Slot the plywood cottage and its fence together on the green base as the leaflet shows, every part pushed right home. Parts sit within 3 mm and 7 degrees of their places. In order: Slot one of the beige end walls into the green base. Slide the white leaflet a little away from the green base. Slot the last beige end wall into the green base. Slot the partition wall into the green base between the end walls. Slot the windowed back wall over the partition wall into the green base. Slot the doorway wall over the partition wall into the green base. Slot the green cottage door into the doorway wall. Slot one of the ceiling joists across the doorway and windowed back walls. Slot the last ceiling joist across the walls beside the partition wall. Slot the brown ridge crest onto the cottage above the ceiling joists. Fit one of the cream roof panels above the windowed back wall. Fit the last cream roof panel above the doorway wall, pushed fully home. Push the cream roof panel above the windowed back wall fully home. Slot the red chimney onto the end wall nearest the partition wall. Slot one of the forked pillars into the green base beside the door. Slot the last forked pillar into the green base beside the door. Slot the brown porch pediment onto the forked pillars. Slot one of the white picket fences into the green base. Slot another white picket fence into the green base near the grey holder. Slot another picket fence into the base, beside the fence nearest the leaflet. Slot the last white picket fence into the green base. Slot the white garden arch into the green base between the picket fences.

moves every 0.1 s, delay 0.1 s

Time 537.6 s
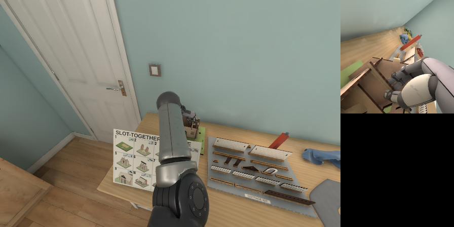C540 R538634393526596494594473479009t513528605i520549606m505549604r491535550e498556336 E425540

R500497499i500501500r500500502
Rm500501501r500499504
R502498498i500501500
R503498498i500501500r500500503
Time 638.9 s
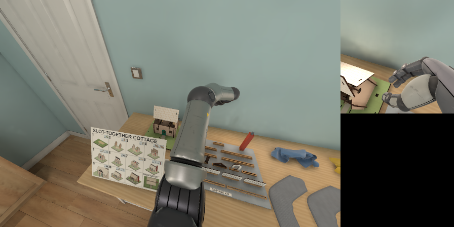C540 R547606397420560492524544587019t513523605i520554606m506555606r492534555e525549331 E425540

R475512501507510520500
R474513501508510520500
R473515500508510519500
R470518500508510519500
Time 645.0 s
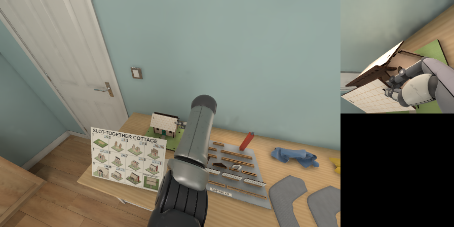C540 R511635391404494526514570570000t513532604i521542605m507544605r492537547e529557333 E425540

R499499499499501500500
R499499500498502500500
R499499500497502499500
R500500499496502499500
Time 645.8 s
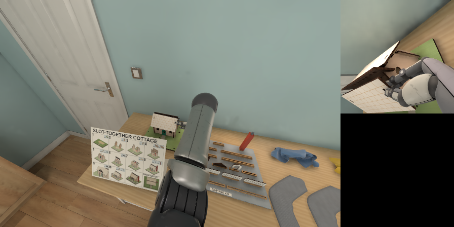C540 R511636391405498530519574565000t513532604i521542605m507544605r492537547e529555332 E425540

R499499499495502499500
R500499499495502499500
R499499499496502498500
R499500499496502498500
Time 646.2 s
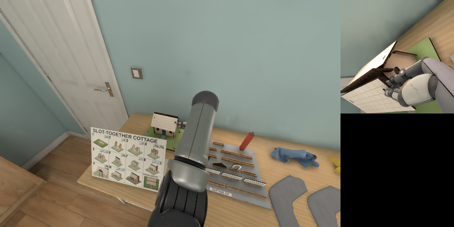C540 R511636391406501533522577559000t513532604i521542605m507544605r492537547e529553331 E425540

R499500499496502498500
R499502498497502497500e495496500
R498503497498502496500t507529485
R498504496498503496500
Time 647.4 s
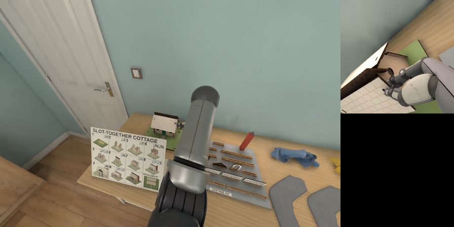C540 R511638391410514542536578551000t514532604i521542606m507544605r492537547e528547330 E425540

R500502502500502499500
R500503503
R500504504501499501500
R500504504
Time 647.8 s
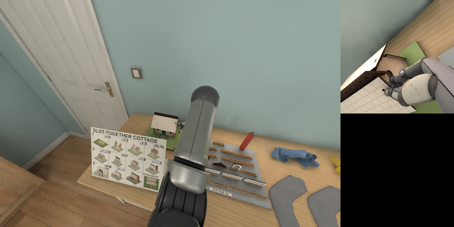C540 R511639392412515544538578550000t514533604i521542606m507544605r492537547e528547330 E425540

R500503503500499501500
R499499499500500500500
hold
R498497498500501499500
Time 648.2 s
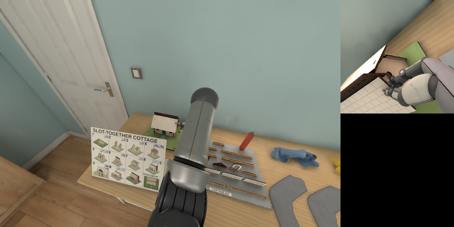C540 R512639393411514543537578550000t514533604i521542606m507544605r492537547e528549331 E425540

hold
hold
Ri494484492
Rt504520491i495488495m497490495
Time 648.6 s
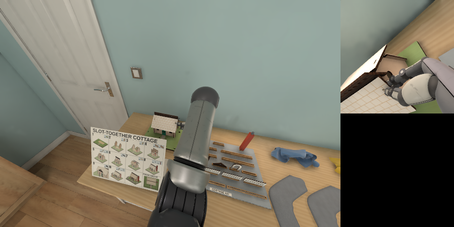C540 R511639393411515544538578550000t514533604i521543606m507544605r492537547e528548330 E425540

Rt501506498i499496499m499497499
Rt500499500i501501500m501501500
Rt501497500i502502500m502502499
Rt501497500i501503500m501503499
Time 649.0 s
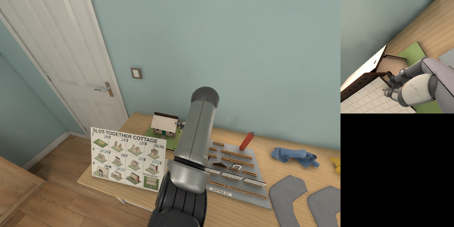C540 R511639393411515544538578550001t513531604i521544606m507545606r492537547e528548330 E425540

Rt501496500i500504500m501505500
Rt500493500i500512500m500507500r500499504
Rt499496500i499508500m499506500
Ri499505499m498503500r500499504
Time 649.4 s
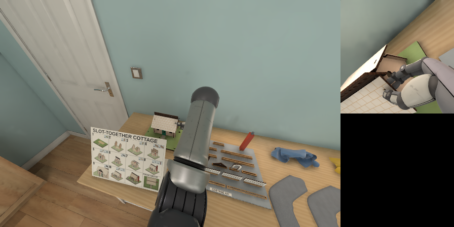C540 R511639393411515544538578550013t514526604i521552606m507551605r492536549e528548330 E425540

Ri499500499r500499504
Rr500499504
hold
Rr500499502
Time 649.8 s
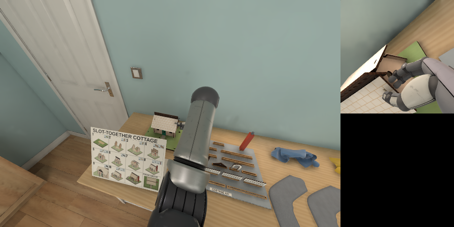C540 R511639393411515544538578550016t513525604i520553605m505553605r492534554e528548330 E425540

hold
R501499499
R506499497
R511499496
R514496495
R516492494
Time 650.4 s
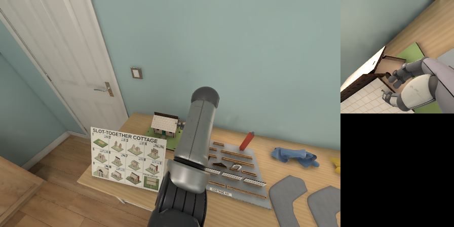C540 R513639392411515544538578550016t513525604i520553605m505553605r492534555e528548330 E425540

R519486493500499497500
R522482491500499492500
R527479489499498486500
R530479488499498482500t499504500i500496500m500496500e489476491
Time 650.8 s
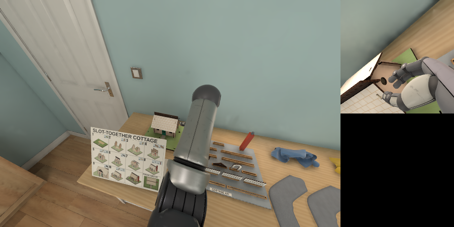C540 R520635390412518543540577550016t513525604i520553605m505553605r492534555e528545329 E425540

R532481487498497479500
R532484487499497478500i500495500m500495500
R531487487499497477500t500504500i500495500m500495500
R529489487499497477500t500504500i500495500m500495500
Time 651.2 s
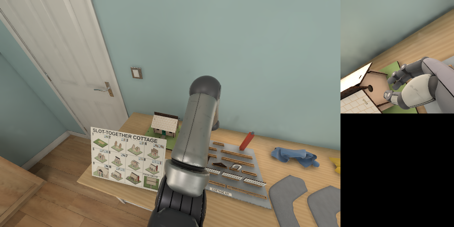C540 R531630386417539540555566551009t512528604i520550605m505549605r492534555e524537326 E425540

R527491488499497477500i500495500m500495500
R526492488499497477500t500504500i500495500m500495500
R525493489500497477500t500504500e485493499
R524494489500497477500t500504500
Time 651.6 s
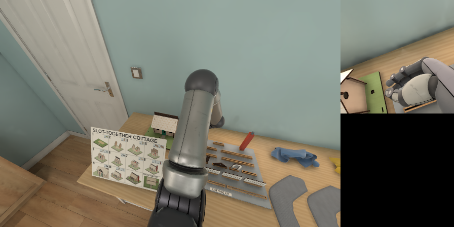C540 R542627382429560537569550552000t512532604i521544606m505544605r492534555e520532323 E425540

R523495490500497477500t500501500
R522496491500497477500t501509497i498495498m499495498r500500499
R521496491500497477500t502519492i497490496m499490495r500500498
R520496491501497477500t504528485i495486493m498486491r500500497
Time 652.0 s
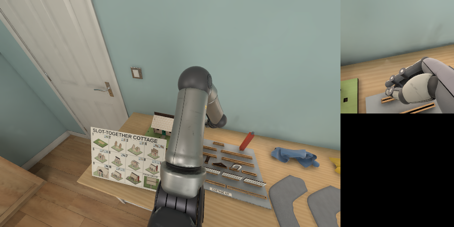C540 R551626378447577535578529555000t513534604i520542605m505542605r492534555e515530323 E425540

R518497492501497477500t502518491i497491496m499491494
R517498493502497477500t500507497i498496498m498497498r500500498e475513511
R516499493501497477500t500499500i499500500m500501500r500500498e473517513
R516500493502497477500r500500498e473520514
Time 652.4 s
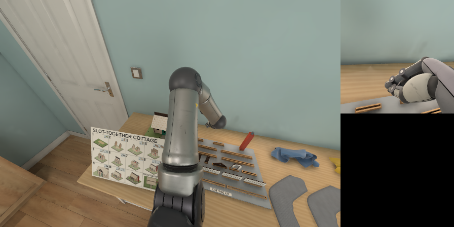C540 R558626376468588534581507558000t512539603i520541605m503539604r492534552e508532326 E425540

R514500494502497478500i499499500r500501498e476522513
R512501495502497481500e480521511
R507501496501498487500r500501500
Rm499500500
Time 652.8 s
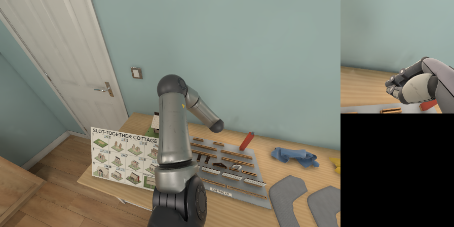C540 R564626374491593536578485561000t513537603i521543606m505541604r492535550e500539330 E425540

R500499499
Rt500501499i500498499
hold
hold
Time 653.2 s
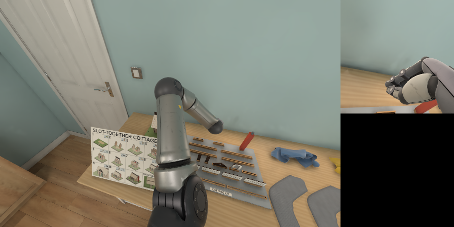C540 R565626374496593536576480562000t513537603i520542606m504541604r492535550e498541331 E425540

B503500500
Rt500501499 B511500500
B522500500
R496499500 B534500500
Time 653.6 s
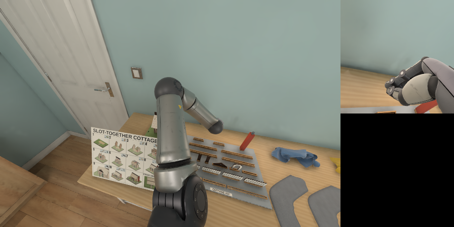C540 R565626374495593536576480562000t513536603i520540605m504540604r492535550e497541331 E425540

Ri500501500 B544500500
B552500499
B558499499
B562499500
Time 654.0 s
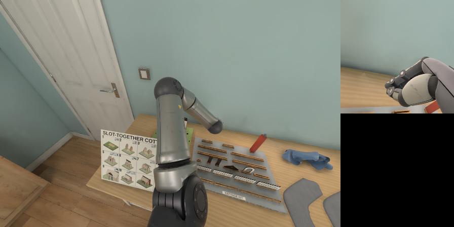C540 R565626374496593536576480562000t512535603i520540605m504540604r492535550e497541331 E425540

Rm501500500 B565500500
B566500500
B565500499
B562500499
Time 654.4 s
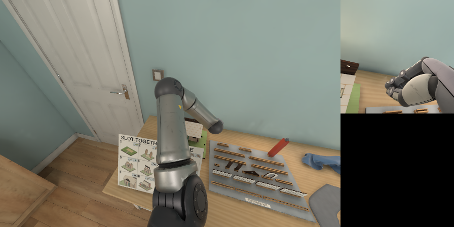C540 R565626374495593536576480562000t512535603i520540605m505540604r492535550e498541330 E425540

Rt500501499 B558500500
Ri501502500 B551499500
B542500500
B533500500
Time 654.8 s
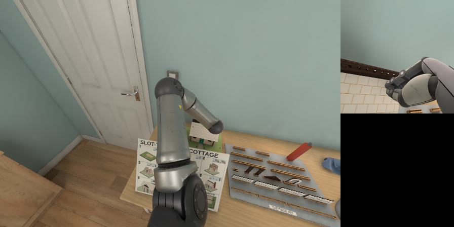C540 R566626374496593536576480562000t513535603i520540605m505540604r492535550e499541330 E425540

B523500500
Rt499502500 B511500500
hold
hold
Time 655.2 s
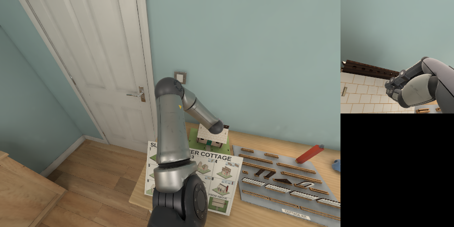C540 R566626374496593536576480562000t513534602i520540605m505540604r492535550e500541330 E425540

hold
hold
hold
hold
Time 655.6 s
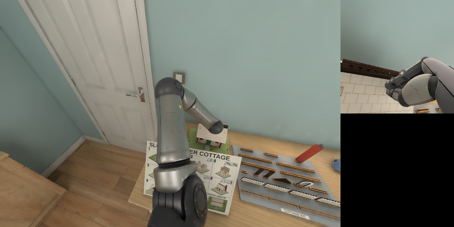C540 R565626374495593536576480562000t512535603i520540605m505540604r492535550e498541331 E425540

hold
R501499499500500499500t500501499
R505501497501500495500
R509503495501499490500
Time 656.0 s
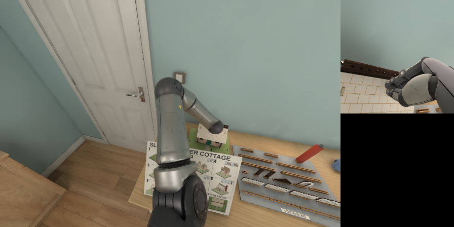C540 R565626374496593536576480562000t513535603i520540605m505540604r492535550e498541331 E425540

R510506495501499487500
R508508496501499487500
R505506497501499491500
hold
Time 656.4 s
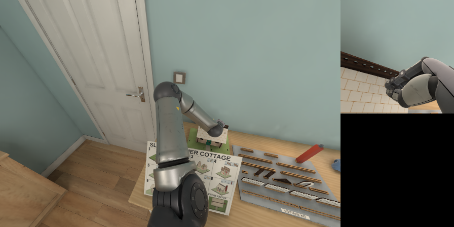C540 R569628373507593537572470562000t513535602i520540605m505540604r492535550e496546333 E425540

R500501498
hold
hold
hold
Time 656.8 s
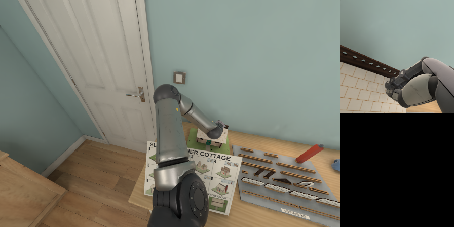C540 R570629372511592537571467562000t513535602i520540605m505540604r492535550e496548334 E425540

R499500500
R500502500
R500503501
R500504501
R499505501
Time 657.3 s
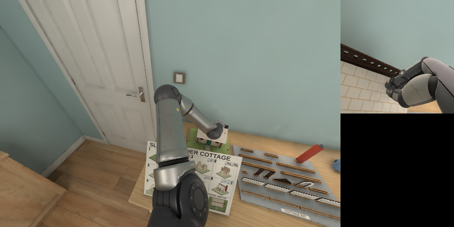C540 R570630373511592537571467562000t513535602i520540605m505540604r492535550e496548334 E425540

R499505501
R499505501
R500505500
R500505500i500501500
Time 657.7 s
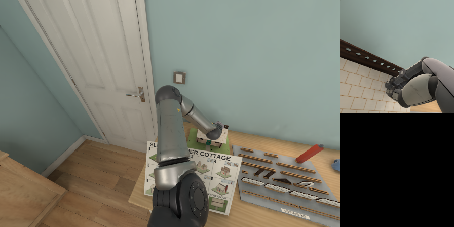C540 R570632374511592537571467562000t513535602i520540605m505540604r492535550e497549334 E425540

R500505500
R499505499
R499505499e506501501
R499504499e507499500
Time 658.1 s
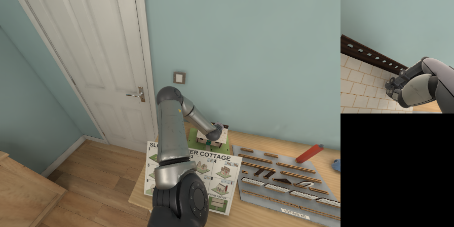C540 R570634374511592537571467562000t513534602i520540605m505540604r492535550e498550335 E425540

R499504499
R499503499
R499503499
R499503500
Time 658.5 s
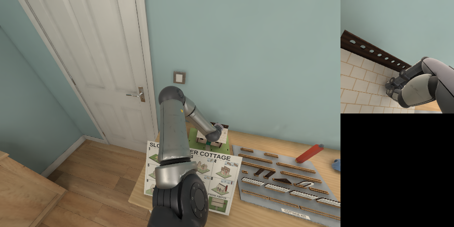C540 R570636374511592537571467562000t513534602i520540605m505540604r492535550e500550335 E425540

R499503500
R499503499
R499503499
R500504500
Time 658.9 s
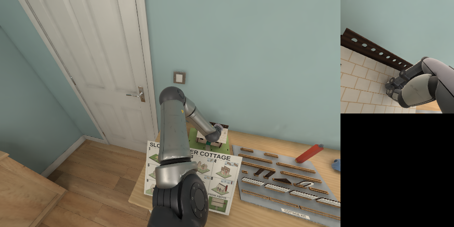C540 R570637374511592538571466562000t513534602i520540605m505540604r492535550e501551335 E425540

R500504500
R500504500t499502500
R499505500i501503501
R499505500t499502499
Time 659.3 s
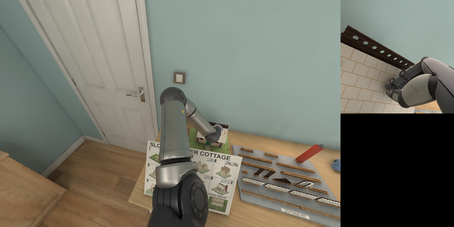C540 R570638374511592538571466562000t512534603i520539604m505540604r492535550e501551336 E425540

R499506500
R500506500
R500507501
R500500501500500500500
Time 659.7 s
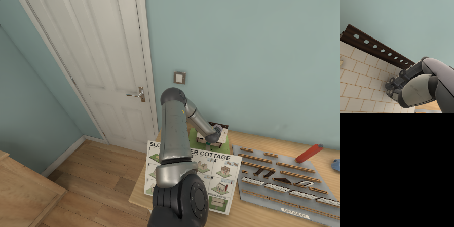C540 R570638374511592538570466562000t512534602i520539605m505540604r492535550e502552337 E425540

hold
hold
Rt500501500
hold
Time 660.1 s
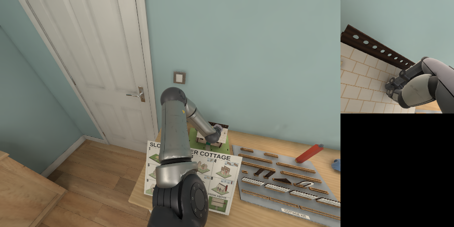C540 R570638374511592538571466562000t512534603i520539604m505540604r492535550e502551336 E425540

hold
R500500500499500500500
R500497500
R500493500
R500493500t499501499
hold
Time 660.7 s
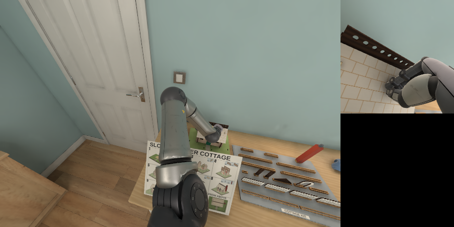C540 R570637374511592537570467563000t512534603i520540605m505540604r492535550e502551335 E425540

Rm500499500
hold
hold
R499493499
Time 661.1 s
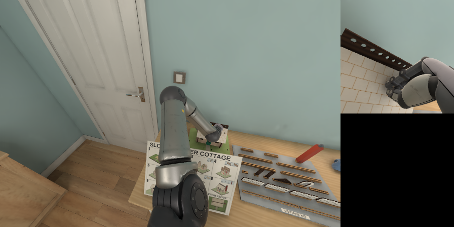C540 R570636374511592537571467562000t512534602i520541605m505540604r492535550e501550335 E425540

R499486499i501500500
R499477499i501500500
R499472499i500500499e491484493
R500466500498498501500e491479490
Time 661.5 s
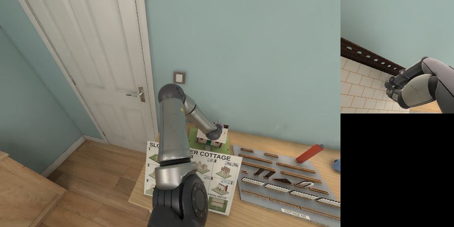C540 R570632374511592537570467563000t512534602i521540605m505540604r492535550e500547334 E425540

R500461502496496502500e494474487
R501456506493493503500e502467482
R502455510491491504500e512462478
R504464515488488505500e524466479
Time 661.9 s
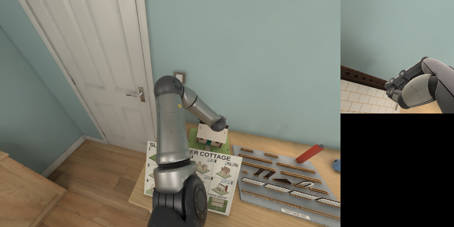C540 R570619375506594533568472568000t512534602i520539604m505540604r492535550e498539329 E425540

R506477518486486505500
R507492521485485504500
R507503523484485503500
R505513524484485502500
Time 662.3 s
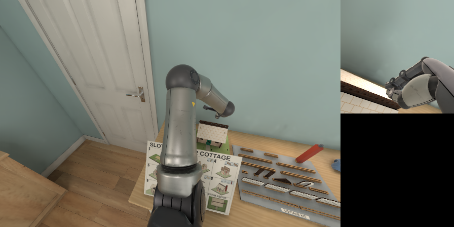C540 R571612382496598518557488581000t512534602i520539604m505540604r492535550e507529324 E425540

R504520524484485502500
R502526523484485502500
R502530521484485501500
R502530517486487500500
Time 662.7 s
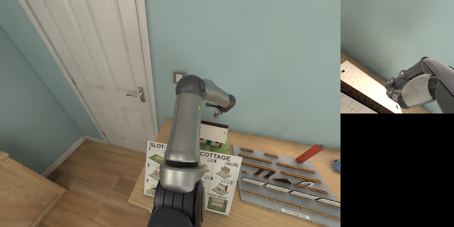C540 R573619389492600497541506591000t512534602i520539604m505540604r492535550e515538329 E425540

R501528513489490500500i500501500
R500524508492492500500t499502500
R499519504494494500500
R499511501
